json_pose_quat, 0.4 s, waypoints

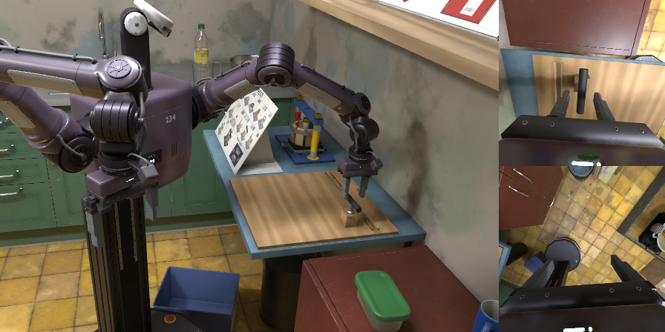R 406 -313 339, 0 0 -100, 0 -100 0, 110. L 500 448 124, 0 0 -100, -60 -80 0, 45. Base. Camera 1022 -732 842, -55 70 -46, 77 64 5
{"right": {"position": [0.406, -0.313, 0.339], "rotation": [0.000, -1.000, 0.000, 0.001], "gripper": 0.110}, "left": {"position": [0.500, 0.448, 0.124], "rotation": [0.000, 0.949, -0.315, 0.000], "gripper": 0.045}, "base": [0.000, 0.000, 0.000]}

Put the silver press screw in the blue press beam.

{"right": {"position": [0.406, -0.312, 0.339]}, "left": {"position": [0.499, 0.449, 0.077], "gripper": 0.034}}
